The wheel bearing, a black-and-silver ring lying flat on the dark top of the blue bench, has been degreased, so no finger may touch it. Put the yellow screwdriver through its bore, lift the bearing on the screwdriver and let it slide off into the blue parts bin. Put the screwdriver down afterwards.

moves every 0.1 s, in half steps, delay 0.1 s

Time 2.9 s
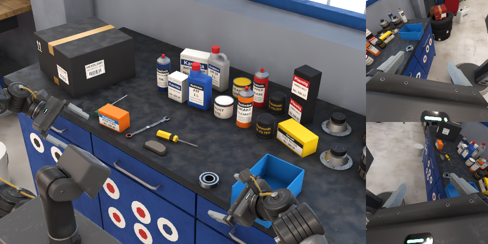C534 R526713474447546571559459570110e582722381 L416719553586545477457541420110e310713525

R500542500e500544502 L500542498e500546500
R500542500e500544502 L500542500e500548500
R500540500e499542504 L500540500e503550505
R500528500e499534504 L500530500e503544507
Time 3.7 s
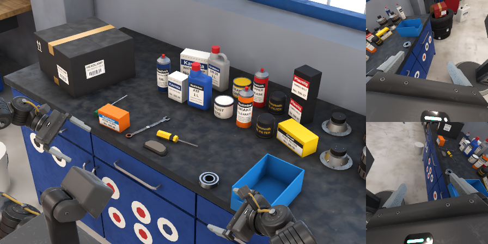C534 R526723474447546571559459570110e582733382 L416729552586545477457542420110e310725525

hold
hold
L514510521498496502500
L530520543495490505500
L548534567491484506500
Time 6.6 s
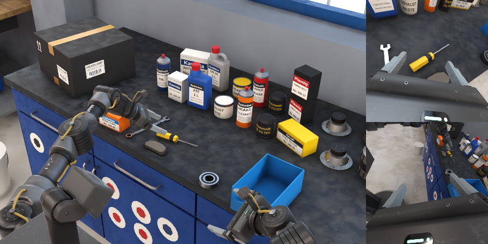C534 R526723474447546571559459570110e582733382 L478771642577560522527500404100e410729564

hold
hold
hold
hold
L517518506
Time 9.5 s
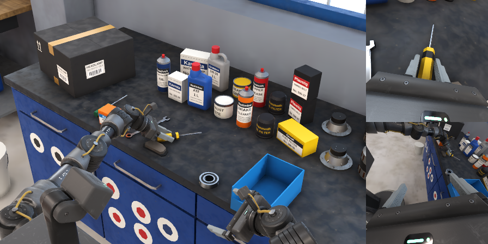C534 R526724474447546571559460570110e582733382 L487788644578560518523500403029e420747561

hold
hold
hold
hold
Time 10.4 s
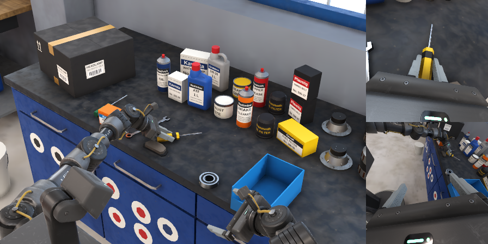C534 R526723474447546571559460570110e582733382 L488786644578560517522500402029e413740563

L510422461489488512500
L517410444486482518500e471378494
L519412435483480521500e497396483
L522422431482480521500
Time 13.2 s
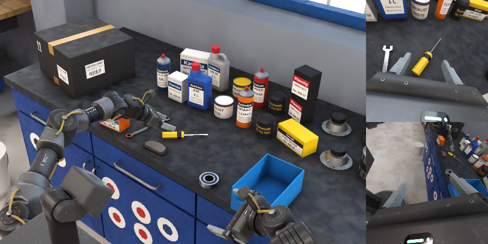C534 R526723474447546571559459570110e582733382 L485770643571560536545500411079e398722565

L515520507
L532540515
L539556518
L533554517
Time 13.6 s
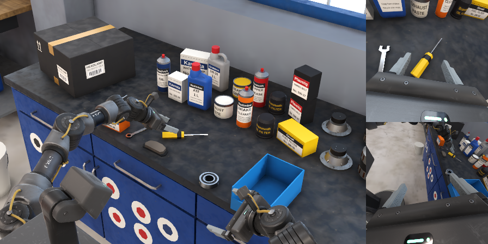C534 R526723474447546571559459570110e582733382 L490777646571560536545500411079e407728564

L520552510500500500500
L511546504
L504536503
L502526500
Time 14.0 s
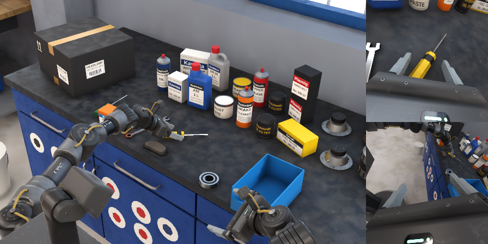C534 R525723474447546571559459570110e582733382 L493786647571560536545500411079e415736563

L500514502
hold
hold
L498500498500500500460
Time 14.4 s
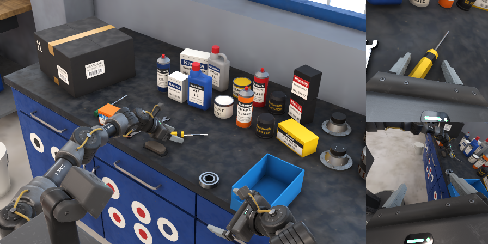C534 R526723474447546571559459570110e582733382 L493788647571560536545500411079e415738563

L500500500500500500460
L500500500500500500460
L500500500500500500460
L500500500500500500473
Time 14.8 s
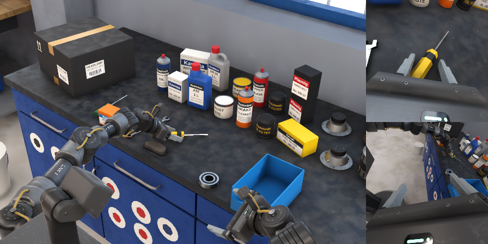C534 R526723474447546571559459570110e582733382 L493788647571560536545500411046e415738563

L500498500
hold
hold
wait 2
L500500500500510500505
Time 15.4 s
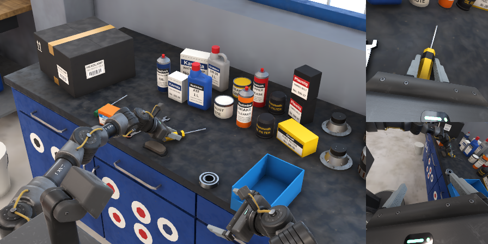C534 R526723474447546571559459570110e582733382 L493788647571560536545500411033e415738563

L497502504498518498500e551554480
L500502498500520500464e554568474
L502500492
Le513516496
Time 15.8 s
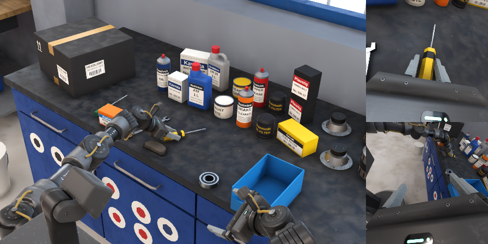C534 R526723474447546571559459570110e582734382 L493788647575560528535500406033e423747560

hold
hold
hold
hold
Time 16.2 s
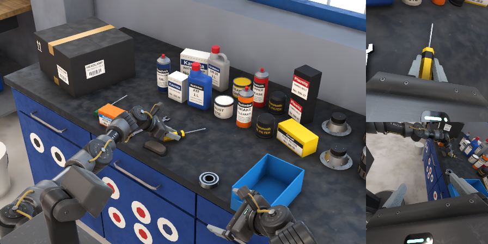C534 R525723474447546571559459570110e582733381 L493788647575560528535500406029e424748559

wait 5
L500498500
hold
hold
L502478498498500500500e475454513
L503456495496496501500
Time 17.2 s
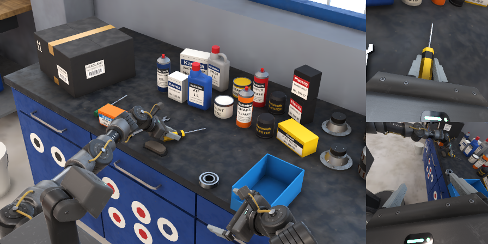C534 R526723474447546571559459570110e582733382 L493788647575560528535500406029e424748559

L502432480489488504500
L505426464484480507500
L508422453480474508500e465392499
L511428447476472509500e488414489
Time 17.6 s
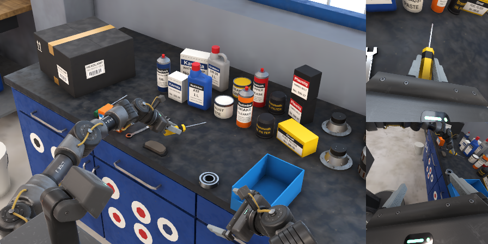C534 R525723474447546571559459570110e582733382 L494777644572563530542495410029e414728563

L511430443473472511500
L512434441473474511500
L513442437471474511500
L516450432469476510500
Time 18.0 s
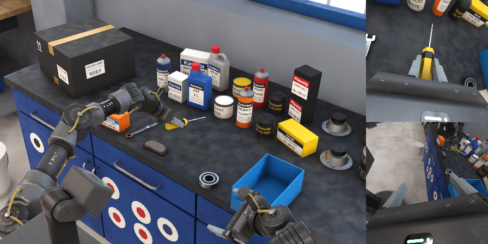C534 R526723474447546571559459570110e582733382 L496763633561573531559484421029e413712560

L519458426466480507500
L520466422466482507500
L521472418464484507500
L521472416464484507500
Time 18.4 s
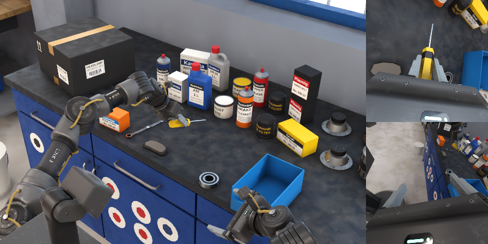C534 R526723474447546571559459570110e582733382 L499754618553582523572472436029e419702555

L521472416462484507500
L521472415464482509500
L522474413464482509500
L522474413464484507500
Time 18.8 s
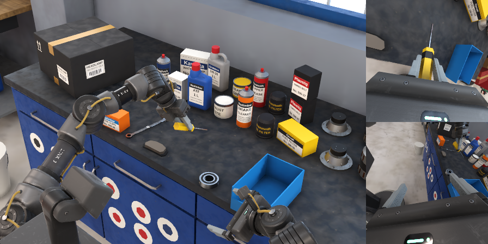C534 R526723474447546571559459570110e582733382 L504748600546589506581461456029e430696546

L524476411464484507500
L524482411464482509500
L523494415465480509500e524496480
L523508419466478507500e498496498
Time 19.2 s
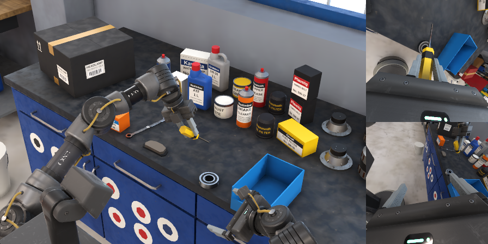C534 R526723474447546571559459570110e582733382 L508744582541591489588458476029e437694540

L519528426468476506500e476506520
L515542434472476507500e465518532
L513546444476476505500
L511538455483480505500
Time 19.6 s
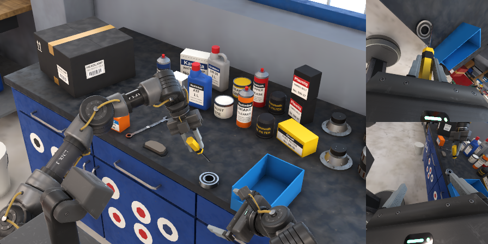C534 R525723474447546571559459570110e582733382 L512750568539589478592460500029e432696545

L508524473489488502500
hold
hold
hold
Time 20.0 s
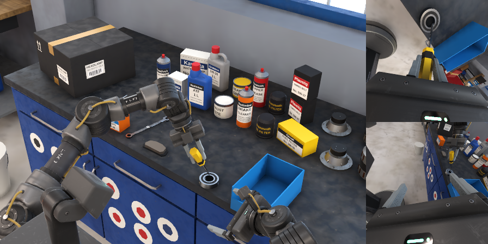C534 R526723474447546571559459570110e582733382 L513754563540588475592462509029e430699548

hold
hold
L500500498
hold
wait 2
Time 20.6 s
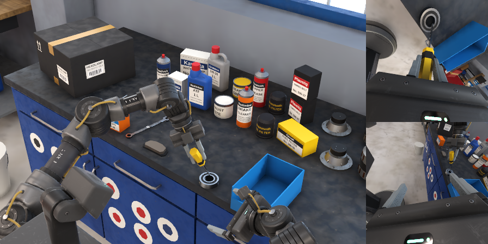C534 R526723474447546571559459570110e582733382 L513754563540588475592461509029e431699548

L500512500
L500524502
L500532502
L502532502
L500528502
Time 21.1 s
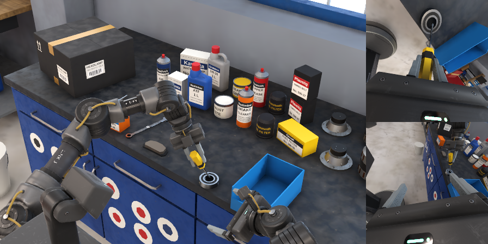C534 R526723474447546571559459570110e582733382 L513758563539588475592462509029e430701549

L500522500
L498512498
L497504495
L493500494
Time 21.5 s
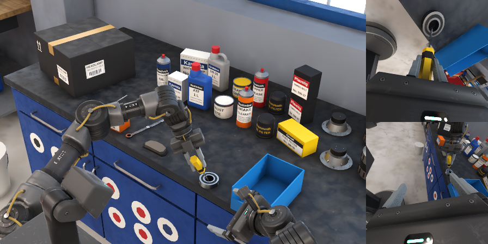C534 R526723474447546571559459570110e582733382 L513763563540588475592461509029e429705551

L493498493
L493498493
L493500493
L490500490
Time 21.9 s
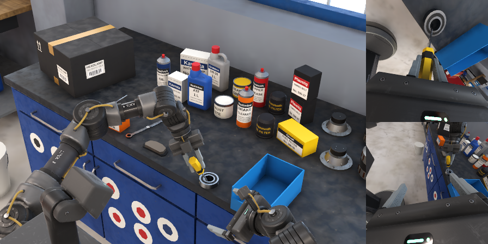C534 R526723474447546571559459570110e582733382 L512763562540588475592461509029e426705552

L488500487
L487498485
L485500483
L484500480
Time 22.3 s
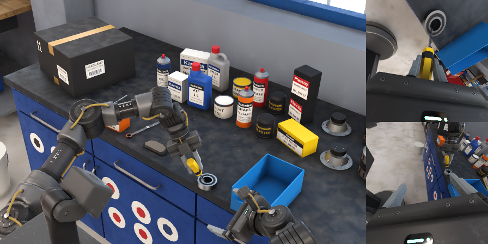C534 R526723474447546571559459570110e582733382 L510763559540588475592461509029e423705554

L483500482
L487498485
L490498490498500502500
L495500493
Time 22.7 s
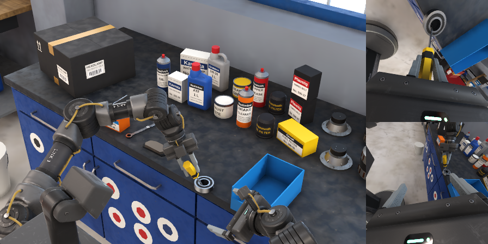C534 R525723474447546571559459570110e582733382 L507763556540588475592461509029e419706556

hold
L498500498
hold
hold
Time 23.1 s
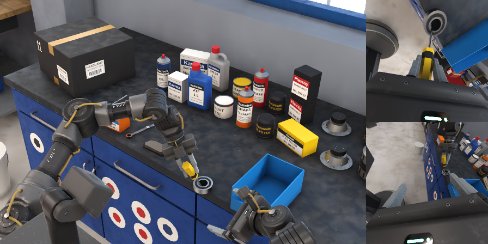C534 R526723474447546571559459570110e582733382 L507763556539588475592462509029e419706556

hold
L497506495507500497500
L492510490512502490500
L488514487517502487500
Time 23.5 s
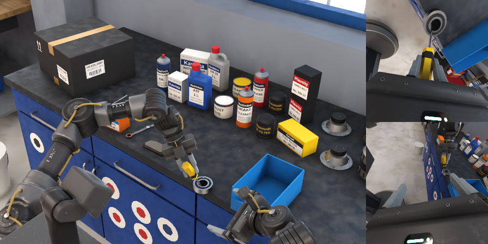C534 R526723474447546571559459570110e582733382 L507763555540589476592461509029e418706556

L486516487515500487500
L488518487517500485500
L488520487517500485500
L488520487517500485500
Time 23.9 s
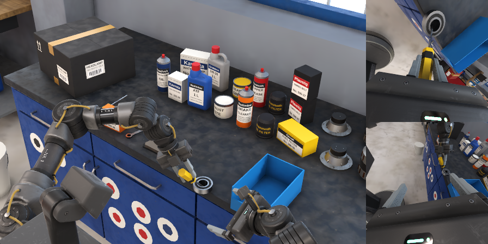C534 R526723474447546571559459570110e582733382 L504767553551585489586449502029e406711561

L490520488517500485500
L490522490517502485500
L490522490517502485500
L490526490518500483500
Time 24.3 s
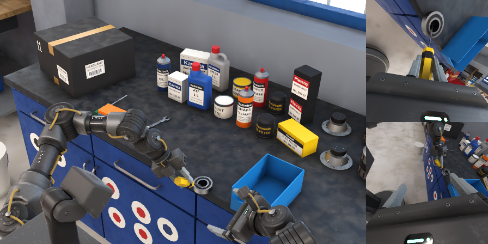C534 R526723474447546571559459570110e582733382 L503770551559581499580441495029e401715563

L492526490520500484500
L492528490520500484500e478528508
L494530491522502482500e482532507
L495532493525502478500e480544508
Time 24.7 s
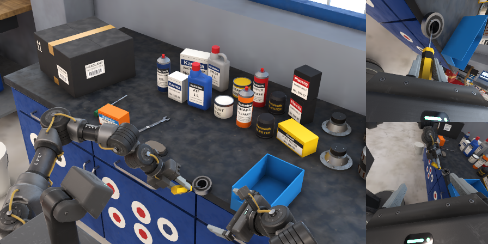C534 R526723474447546571559459570110e582733382 L501776549570571511571432485029e395722565

L497534495525500478500
L498536498525500477500
L502536500525500477500
L507534507528500475500
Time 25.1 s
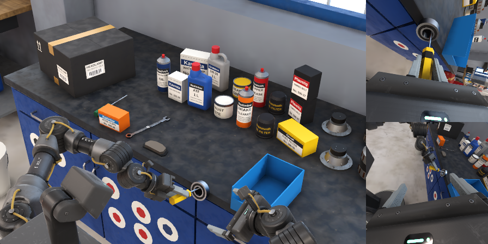C534 R526723474447546571559459570110e582733382 L500783548580556522560426471029e391736567

L511532515525500477500
L518526524522500480500
L519516526520500482500
L513494519515500489500
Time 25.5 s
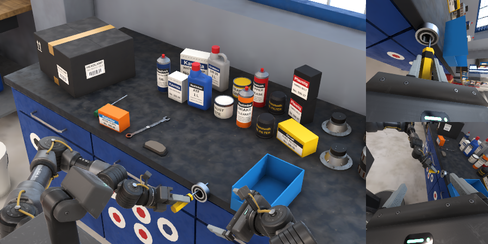C534 R526723474447546571559459570110e582733382 L503790551587539530549424458029e385755565

L505468507507500493500
L502438498505500495500
L506422493507500497500e514442509
L512410490508500502500e533416509
